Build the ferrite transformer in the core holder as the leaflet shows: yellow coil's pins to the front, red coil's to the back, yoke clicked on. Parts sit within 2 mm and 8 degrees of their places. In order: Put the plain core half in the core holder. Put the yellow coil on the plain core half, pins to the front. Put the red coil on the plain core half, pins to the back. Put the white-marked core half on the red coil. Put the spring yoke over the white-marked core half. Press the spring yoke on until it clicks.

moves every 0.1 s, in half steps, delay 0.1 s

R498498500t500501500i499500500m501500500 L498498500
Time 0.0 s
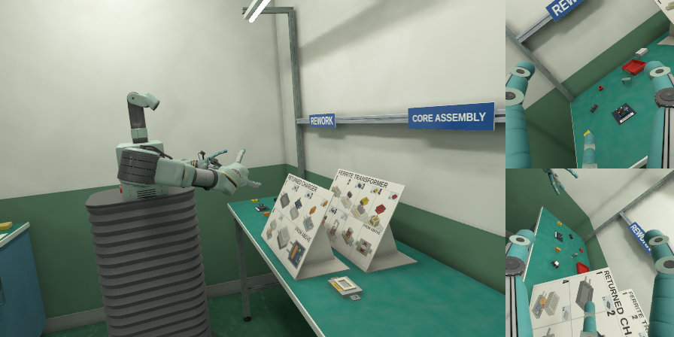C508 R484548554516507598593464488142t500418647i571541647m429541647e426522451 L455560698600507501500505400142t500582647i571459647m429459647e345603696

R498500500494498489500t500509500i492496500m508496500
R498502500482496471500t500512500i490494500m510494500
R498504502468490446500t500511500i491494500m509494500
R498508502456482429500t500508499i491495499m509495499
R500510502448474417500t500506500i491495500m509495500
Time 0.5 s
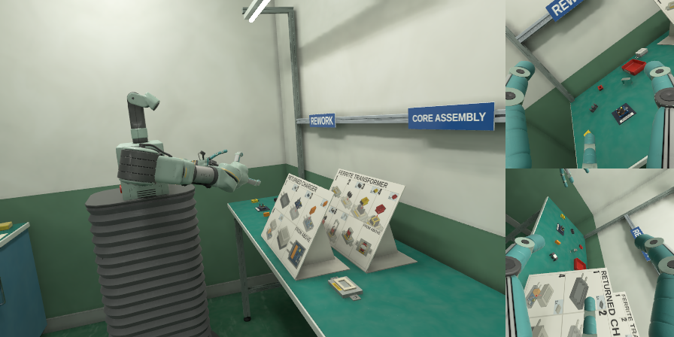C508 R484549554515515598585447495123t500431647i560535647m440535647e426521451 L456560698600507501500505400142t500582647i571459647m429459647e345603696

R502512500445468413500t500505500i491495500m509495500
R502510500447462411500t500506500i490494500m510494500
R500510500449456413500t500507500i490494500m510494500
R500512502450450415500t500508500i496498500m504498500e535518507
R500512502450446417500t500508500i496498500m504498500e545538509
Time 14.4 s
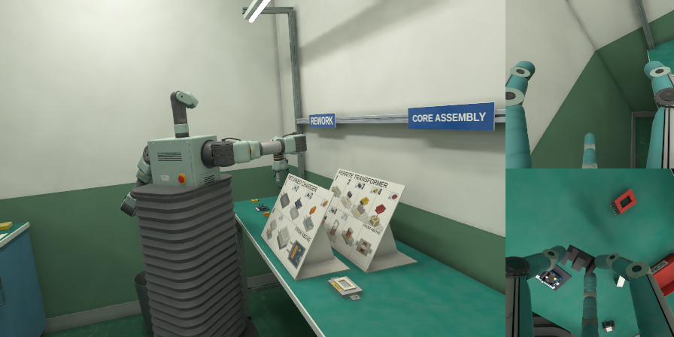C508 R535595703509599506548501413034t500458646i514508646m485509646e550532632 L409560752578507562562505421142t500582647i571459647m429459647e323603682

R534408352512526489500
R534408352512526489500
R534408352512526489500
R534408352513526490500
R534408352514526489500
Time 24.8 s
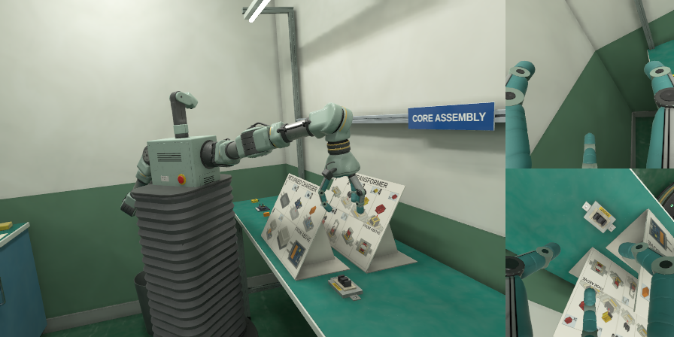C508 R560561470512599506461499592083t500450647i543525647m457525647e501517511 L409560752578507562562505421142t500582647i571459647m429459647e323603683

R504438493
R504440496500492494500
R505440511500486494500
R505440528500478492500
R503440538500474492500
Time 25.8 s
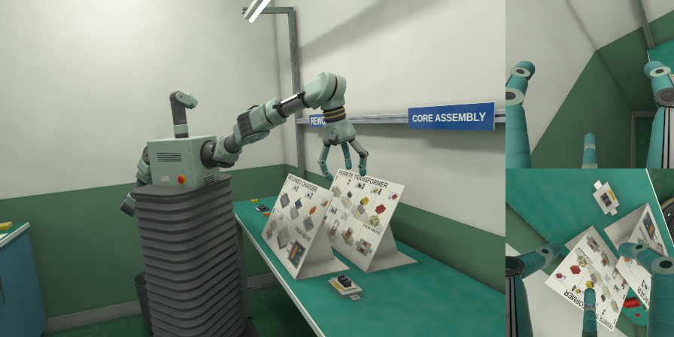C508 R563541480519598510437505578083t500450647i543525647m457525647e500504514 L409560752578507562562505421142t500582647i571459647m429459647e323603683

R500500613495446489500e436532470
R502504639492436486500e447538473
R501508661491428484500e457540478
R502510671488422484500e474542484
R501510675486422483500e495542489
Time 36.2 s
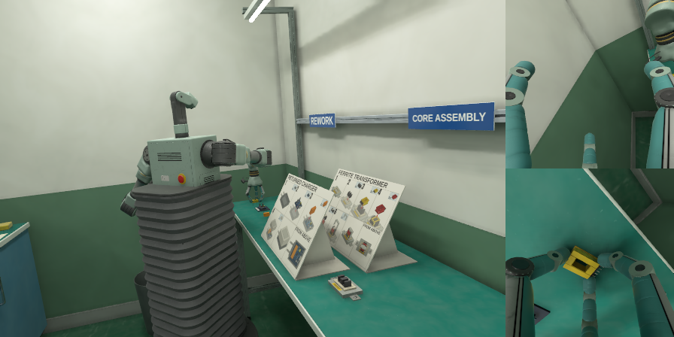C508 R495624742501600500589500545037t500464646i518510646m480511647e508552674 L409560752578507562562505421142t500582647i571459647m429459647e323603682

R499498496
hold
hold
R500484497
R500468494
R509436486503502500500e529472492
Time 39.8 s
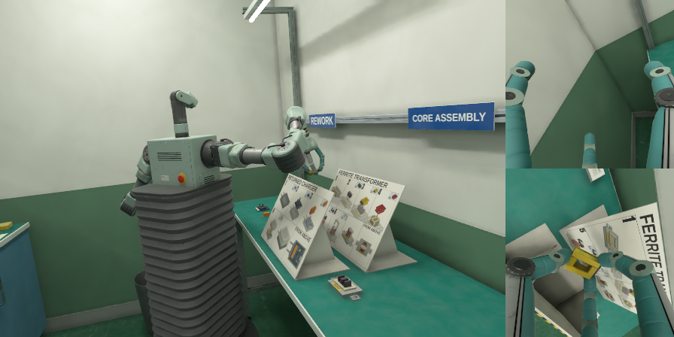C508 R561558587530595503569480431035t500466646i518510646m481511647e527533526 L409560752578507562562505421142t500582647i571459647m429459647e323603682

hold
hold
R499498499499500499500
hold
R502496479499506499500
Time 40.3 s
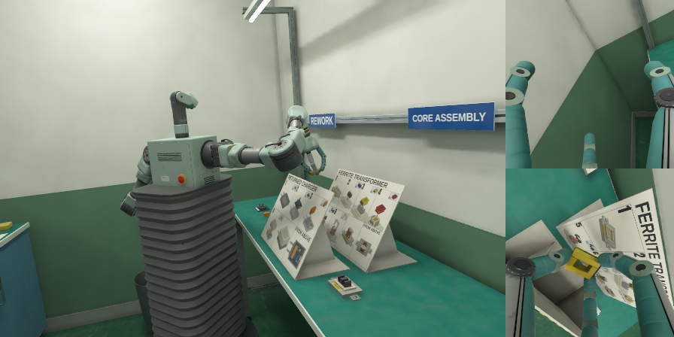C508 R562558586531595502568480429035t500466646i518510646m481511647e525532524 L409560752578507562562505421142t500582647i571459647m429459647e323603683

R513494432500520500500e450476465
R524492383500534500500e415464443
R531490347499544499500e404470439
R533488334497546497500
R534490330497548497500
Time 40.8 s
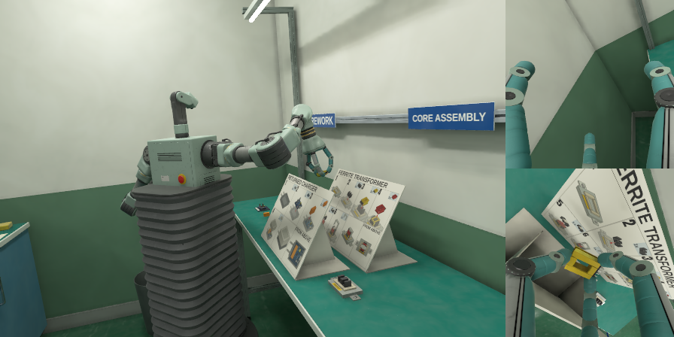C508 R566557568530595496554479418035t500466646i518510646m481511647e514528517 L409560752578507562562505421142t500582647i571459647m429459647e323603683

R536490331496548496500
R536490331497548494500e444492476
R534490333496548493500e455496482
R533490331496548493500e469498488
R533490331495548491500e476484492
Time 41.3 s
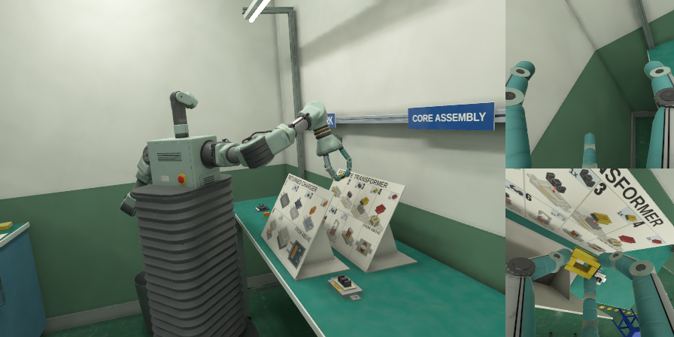C508 R574556533530594484523477406035t500466646i518510646m481511647e501525510 L409560752578507562562505421142t500582647i571459647m429459647e323603683

R534490330496548490500e486480497
R534490333496548487500e494478500
R534490333496546487500e504480504
R534490333495546486500e518478510
R536492334495546486500i487496494m510496496e535482517
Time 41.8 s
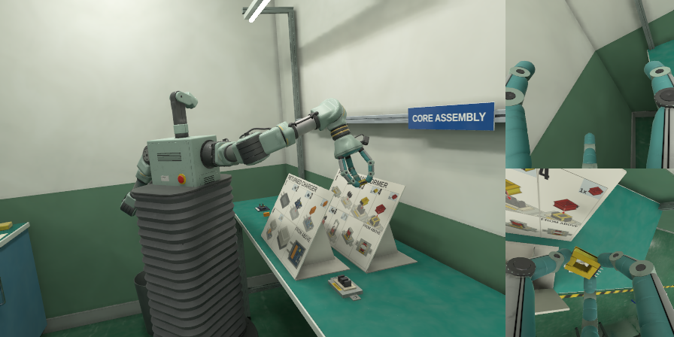C508 R581554499529592473490475404035t500466646i518510646m481511647e498522509 L409560752578507562562505421142t500582647i571459647m429459647e323603683

R530502337498550483500e546488520
R514522346506558483500e553500521
R488554368516566485500
R454588417527570491500
R427614464537572495500
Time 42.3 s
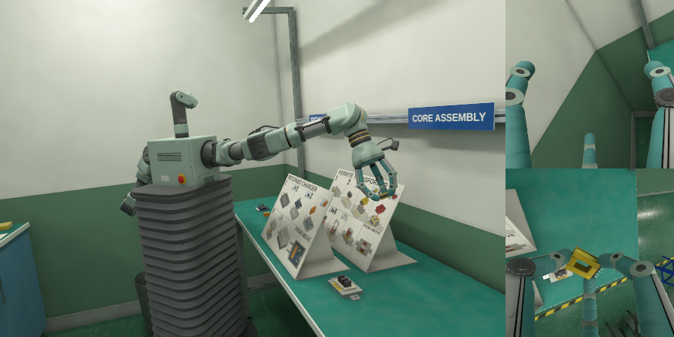C508 R585559467525591466451482415035t500466646i517511646m480511647e506520513 L409560752578507562562505421142t500582647i571459647m429459647e323603683

R411630502542570501500
R403634517544568505500t501506498m512497495e457576478 Le501500501
R403636526542566510500e457580480
R406638526541564514500e462582489
R410640527536562515500e468580492
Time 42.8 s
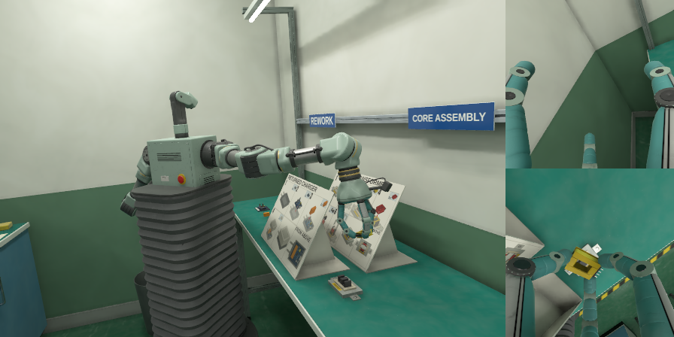C508 R566586467510598485416500445035t500466646i518511646m481511647e500534509 L409560752578507562562505421142t500582647i571459647m429459647e323603683

R423636523531554515500e477578499
R444622517519536512500e487568504
R469596510513520507500e501548507
R486562505
R494530503
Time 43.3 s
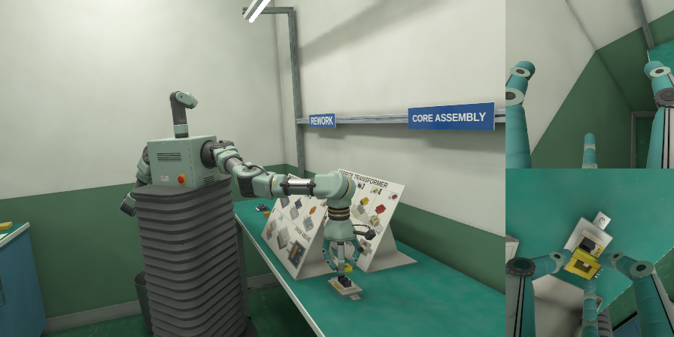C508 R554611471500600500404500472035t500466646i518511646m481512647e495549509 L409560752578507562562505421142t500582647i571459647m429459647e323603683

hold
hold
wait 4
R497496503
hold
hold
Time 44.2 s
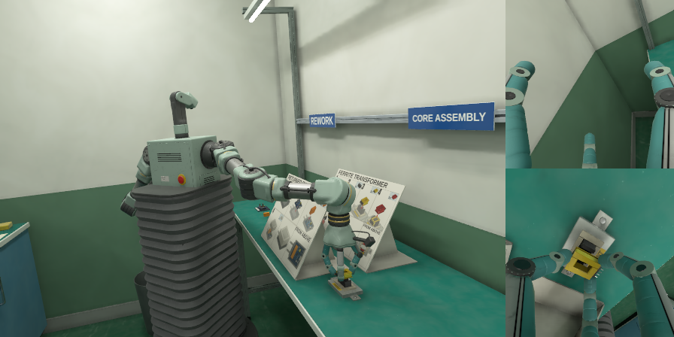C508 R554614472499600501404500472035t500466646i518511646m481512647e496550509 L409560752578507562562505421142t500582647i571459647m429459647e323603683

hold
R500500503
R501502504499500499500
R501506504
R500508503
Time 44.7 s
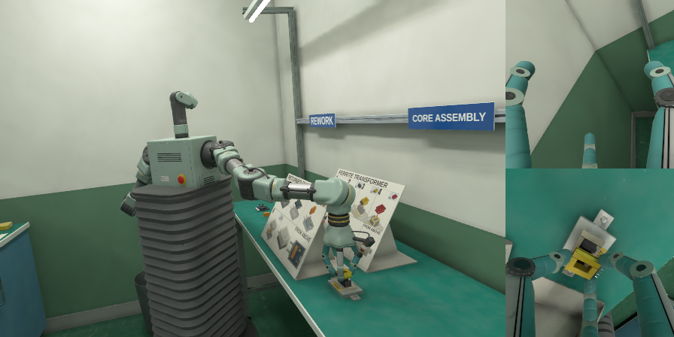C508 R554614472500600501404500472035t500466646i518511646m481512647e495551509 L409560752578507562562505421142t500582647i571459647m429459647e323603683

R499510501
R497510500
hold
hold
R499498501
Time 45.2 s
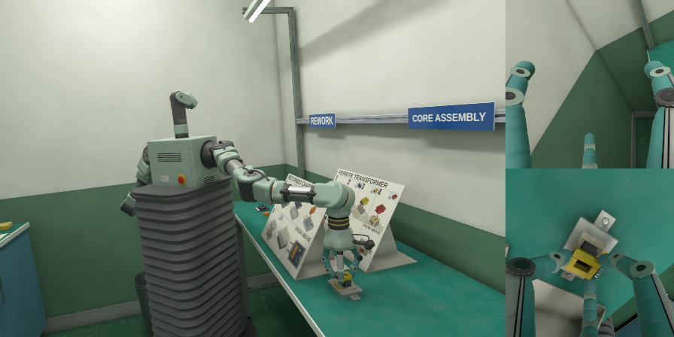C508 R554617472500600500404500472035t500466646i518511646m481512647e495552510 L409560752578507562562505421142t500582647i571459647m429459647e323603683

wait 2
R499504501
R499510501
R499514501t501505499i487494494m512498495
R499512501
R499508501
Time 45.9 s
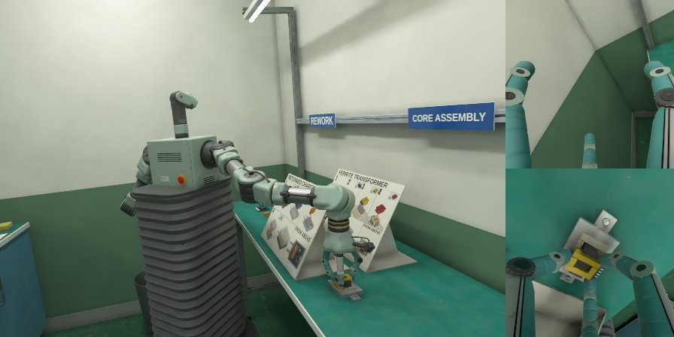C508 R554619472500600500404500472035t500466646i518511646m481512647e495553510 L409560752578507562562505421142t500582647i571459647m429459647e323603683

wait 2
R497498500t500504499i490496496m509498497
Rt500501500i497499499m503499499
R500496500t500499500i501500500m499500500
R500494500t500498500i502501500m498501500
Rt500497500i502502500m497502500
R499492501t500496500i503502500m497502500
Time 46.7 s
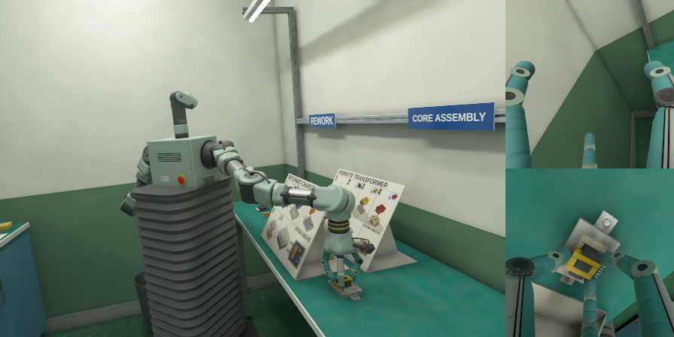C508 R554619472500600500404500472039t500464646i520512647m479512647e496554510 L409560752578507562562505421142t500582647i571459647m429459647e323603683

R497484500t500488500i516510500m485509500
R499470501t500481500i522513500m479512500
R507440499497500500500t500486501i519511500
R520412498494500497500t500495500
R548386496489502491500t500503500e524438496
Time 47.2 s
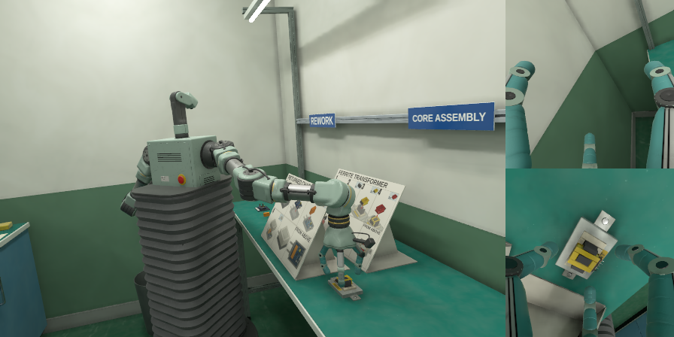C508 R555614472500600500404500472082t500446647i540524647m459524647e495551509 L409560752578507562562505421142t500582647i571459647m429459647e323603683

R577374494485504487500e539436510
R598368493481506482500i501500500e559436519
R608368492478506480500
R611368492479506478500
R611370495479506478500
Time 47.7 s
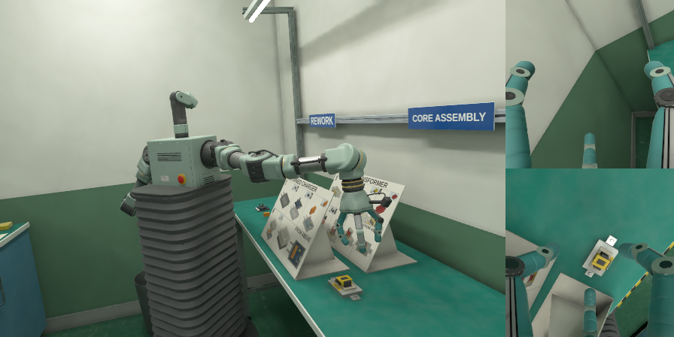C508 R572589470510599488403507475084t500450647i543525647m457525647e503538511 L409560752578507562562505421142t500582647i571459647m429459647e323603683

R601374517481500480500
R588380546481492482500
R553404582486482488500e489468497
R520432611492474494500e460484478
R488458633497466500500e440498469
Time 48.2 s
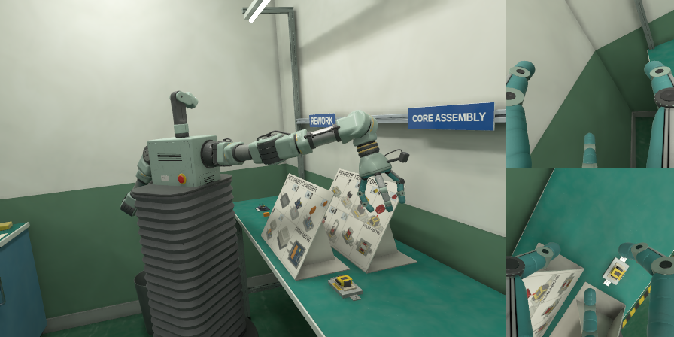C508 R590566477522595477406515470084t500450647i543525647m457525647e514525517 L409560752578507562562505421142t500582647i571459647m429459647e323603683

R469474648500460503500e440500469
R459484660503458506500e446500474
R456486666503456506500e464498482
R456486669503456506500e476496489
R456486669503456506500e492494497
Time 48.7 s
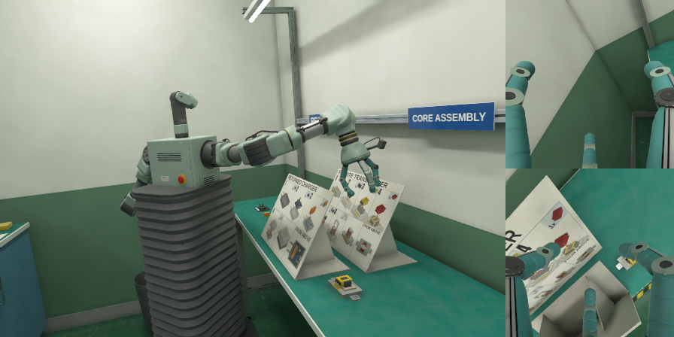C508 R585561508526595483417513445084t500450647i543525647m457525647e503524511 L409560752578507562562505421142t500582647i571459647m429459647e323603683

R454486667503456506500e501494501
R454486667503456506500e514498506
R454486670503454506500e528500512
R456486669503454503500
R462490635503464503500
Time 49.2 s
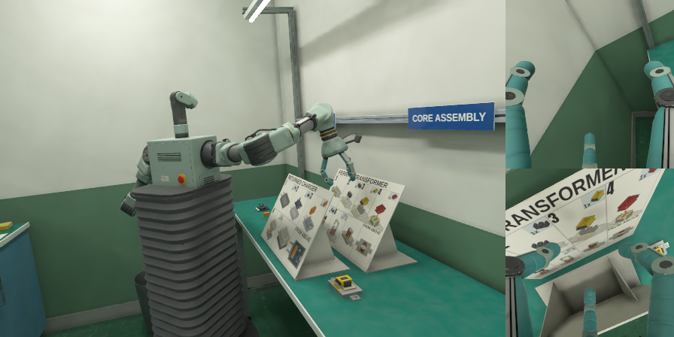C508 R576558542527596492438511423084t500450647i543525647m457525647e503523511 L409560752578507562562505421142t500582647i571459647m429459647e323603683

R475494584
hold
hold
hold
hold
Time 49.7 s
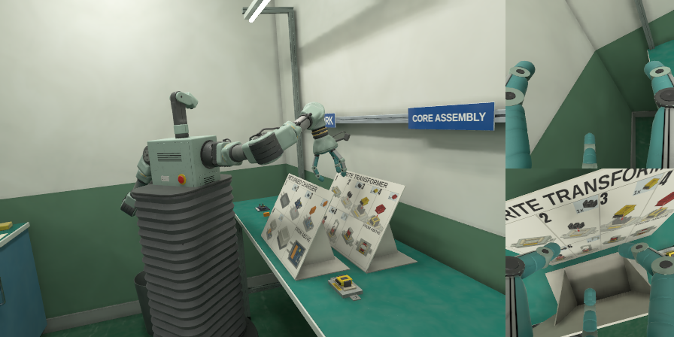C508 R573557556527596496447511416084t500450647i543525647m457525647e508523514 L409560752578507562562505421142t500582647i571459647m429459647e323603683

R486492552500484500500
R473488605501470499500e547502527
R462484649501460499500e574506543
R459484663501458499500e589508556
R459484666500456497500e600504573
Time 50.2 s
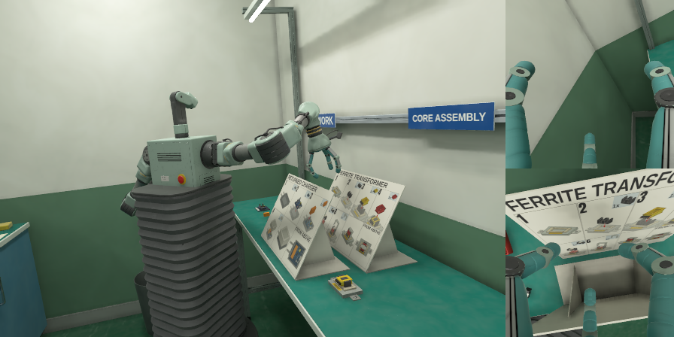C508 R569556573528596500461512409084t500450647i543525647m457525647e514523517 L409560752578507562562505421142t500582647i571459647m429459647e323603683

R457486664500456497500e605508585
R456486666500456497500
R456486666502456496500
R456486666502456496500
R456486666503456494500e610546669
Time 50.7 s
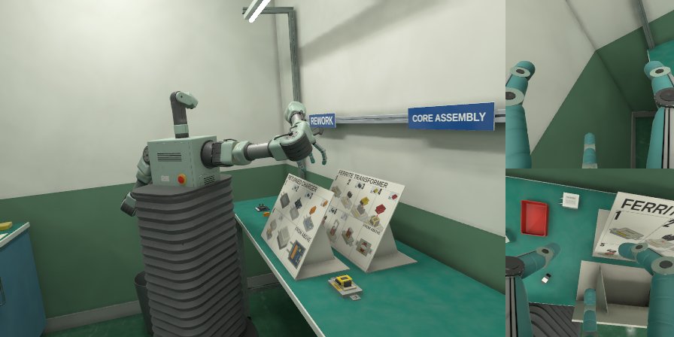C508 R561553607529595508491512401084t500450647i543525647m457525647e535525535 L409560752578507562562505421142t500582647i571459647m429459647e323603683

R456486666502456493500e597536678 Le499498499
R456484666502458493500e574512675
R456482666500458492500e555482666
R456482666499458490500e538460657
R459486666500458489500e523448644
